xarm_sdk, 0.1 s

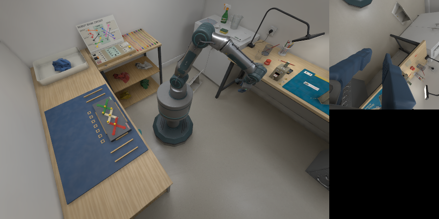R 511 -26 1010, 10 48 -87, 17 85 49, 32. Base. Camera 105 -849 1778, -13 54 -83, 98 20 -2
arm.set_servo_cartesian([510.9, -26.5, 1010.1, 150.4, 0.2, 168.7])
arm.set_gripper_position(303)
base.move(0.0, 0.0, 0.0)

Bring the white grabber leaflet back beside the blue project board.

arm.set_servo_cartesian([510.5, -26.6, 1010.4, 150.3, 0.2, 168.6])
base.move(-3.8, 9.2, 6.6)
